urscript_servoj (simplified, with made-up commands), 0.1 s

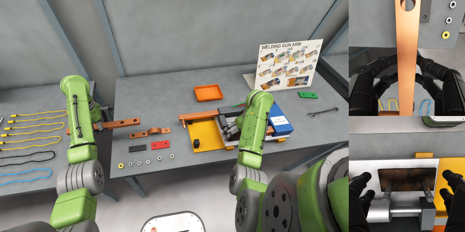R joints 27 7 21 81 126 140 8, 469 -395 77, -1 1 -100, -1 100 1, 123, tips 18 -69 147, 18 69 147, -18 70 147, -18 -70 146. L joints 8 7 52 52 57 -144 50, 560 261 160, 0 0 -100, -100 -1 0, 23, tips 19 19 146, 18 -20 146, -18 -20 146, -18 20 146. Torso joints 809. Base. Head -9 54. Camera 110 -10 813, 57 -9 -82, -15 -99 0
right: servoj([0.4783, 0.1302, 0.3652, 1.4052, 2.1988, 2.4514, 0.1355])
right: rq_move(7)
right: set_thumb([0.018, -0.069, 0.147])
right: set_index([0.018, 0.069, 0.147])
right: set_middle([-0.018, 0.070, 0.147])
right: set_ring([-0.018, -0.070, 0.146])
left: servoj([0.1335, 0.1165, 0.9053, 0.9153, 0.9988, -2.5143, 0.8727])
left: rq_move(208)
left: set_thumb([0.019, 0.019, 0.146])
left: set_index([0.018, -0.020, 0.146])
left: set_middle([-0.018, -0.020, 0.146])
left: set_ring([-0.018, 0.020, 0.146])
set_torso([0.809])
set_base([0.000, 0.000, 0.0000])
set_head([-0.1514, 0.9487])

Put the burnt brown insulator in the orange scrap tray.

right: servoj([0.4777, 0.1370, 0.3148, 1.4086, 2.2629, 2.3605, 0.1998])
right: rq_move(32)
right: set_thumb([0.018, -0.061, 0.147])
right: set_index([0.018, 0.061, 0.147])
right: set_middle([-0.018, 0.061, 0.147])
right: set_ring([-0.018, -0.061, 0.146])
left: servoj([0.1315, 0.1126, 0.9222, 0.9121, 1.0078, -2.5293, 0.8854])
left: rq_move(238)
left: set_thumb([0.018, -0.008, 0.131])
left: set_index([0.018, 0.018, 0.124])
left: set_middle([-0.018, 0.017, 0.125])
left: set_ring([-0.018, -0.017, 0.125])
set_base([0.000, 0.000, 0.0001])
